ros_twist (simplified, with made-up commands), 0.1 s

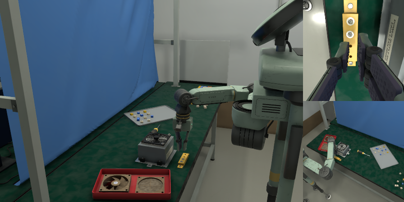R 518 -179 82, 0 0 -100, 100 -1 0, 12. Base. Camera 240 1002 712, 32 -89 -31, -94 -34 -2

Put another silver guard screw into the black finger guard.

twist: {linear: {x: -0.008, y: -0.006, z: -0.096}, angular: {x: 0.00, y: 0.00, z: 0.00}}
gripper: {position: 0.012}
cmd_vel: {linear: {x: 0.000, y: 0.000}, angular: {z: 0.00}}
